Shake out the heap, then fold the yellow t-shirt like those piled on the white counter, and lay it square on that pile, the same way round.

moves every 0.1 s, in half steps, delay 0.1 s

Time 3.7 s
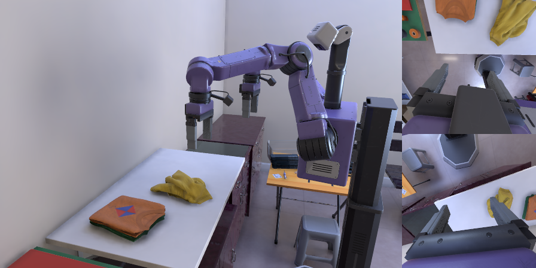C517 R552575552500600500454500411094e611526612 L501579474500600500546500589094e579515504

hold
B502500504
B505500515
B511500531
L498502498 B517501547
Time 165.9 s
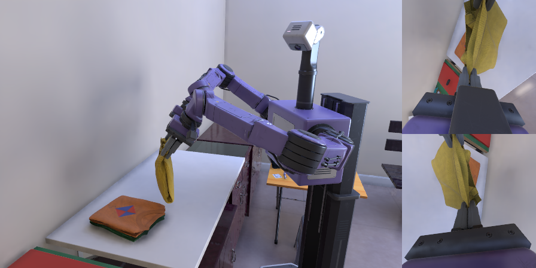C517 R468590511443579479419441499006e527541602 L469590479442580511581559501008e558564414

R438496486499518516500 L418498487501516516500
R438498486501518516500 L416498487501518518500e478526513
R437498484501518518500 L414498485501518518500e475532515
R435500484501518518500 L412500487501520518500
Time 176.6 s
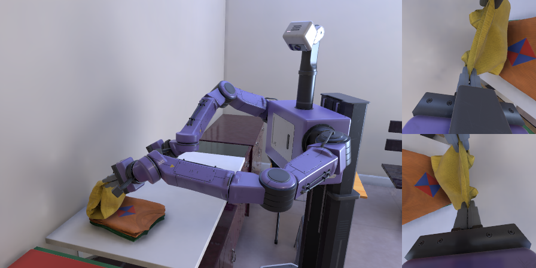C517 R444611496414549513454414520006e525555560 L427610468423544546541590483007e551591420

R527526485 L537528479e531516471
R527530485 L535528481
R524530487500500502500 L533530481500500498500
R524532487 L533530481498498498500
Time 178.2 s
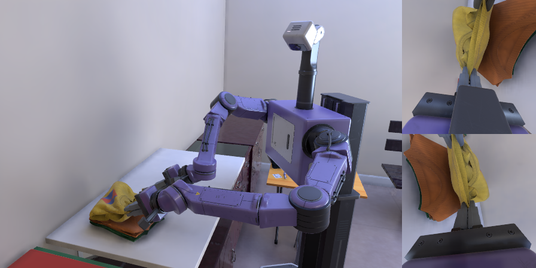C517 R457630488412547512456412518006e525566553 L445630458423546544543588483007e567597408

R510524496502498502500e494524500 L512524494
R506516496 L508518498
R504510498 L504510498500498500500
hold
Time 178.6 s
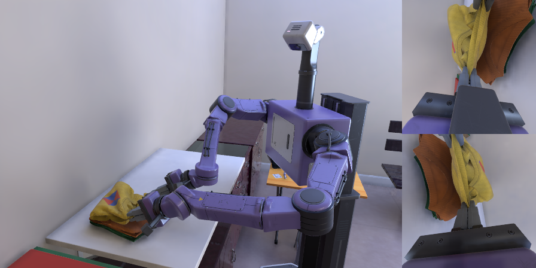C517 R458633487412546512456412517006e525569553 L446633457423546544544588483007e568598407

hold
hold
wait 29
R504506500500500502500 L504506500
R506512498e498514498 L506514498500500502500
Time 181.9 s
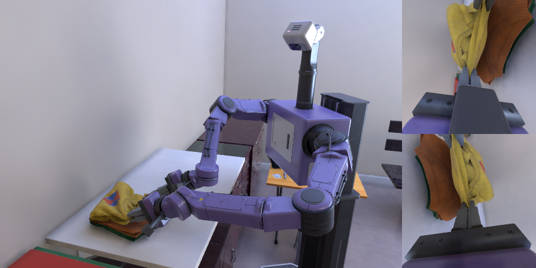C517 R458633487412546512456412517006e525569553 L446633457423546543544588483007e568597407

R508518496502500504500e498524496 L508520496
R508520496502500504500e496530496 L508520496502500504500
R508520496502500506500e498528496 L508520496502500504500
R508520498e498524496 L510520498502500504500
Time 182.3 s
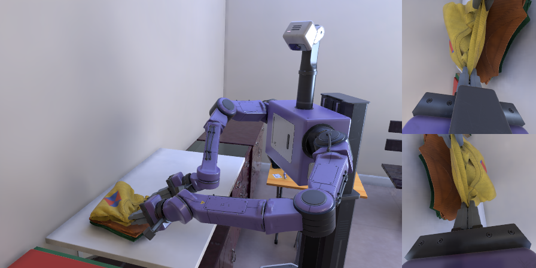C517 R459636487411544513458411516006e524573552 L447636457422545543543589484007e569599406

R506514498e500514498
Re500508498
L502502500
hold
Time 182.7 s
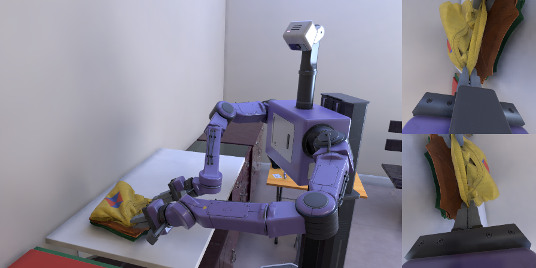C517 R460638487411543513459410516006e524575552 L448638456421544543541590484007e570600406

hold
R500498500500500500510 L500498500500500500505
R500496500500500500512 L500496500500500500511
R502496500
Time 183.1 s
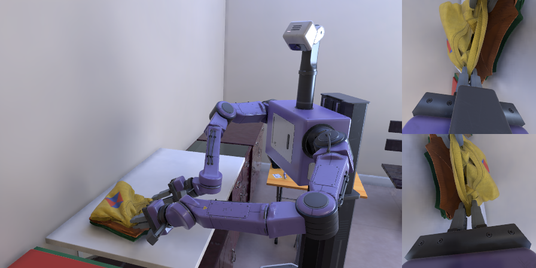C517 R460638487411543513459410516018e524575552 L449638456421544543541590484018e570600406

R502496498 L502500498
R508496496 L508498496
R516496493500500500504e500504498 L518498493500500500504
R528498489e502504496 L528498489
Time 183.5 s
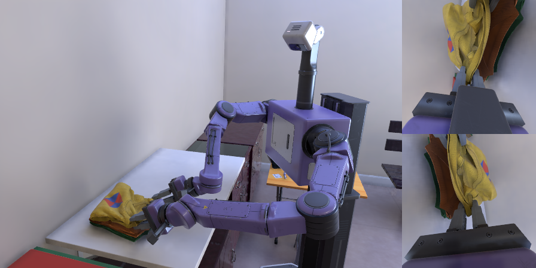C517 R461637486411543513459410516022e524574552 L449637456421544544541590484022e571599406

R535498485e502508494 L537500485
R539498483e506502488 L539498483
R541498483500500500504e504506492 L541498483500500500504
R541498483e506504488 L541496483
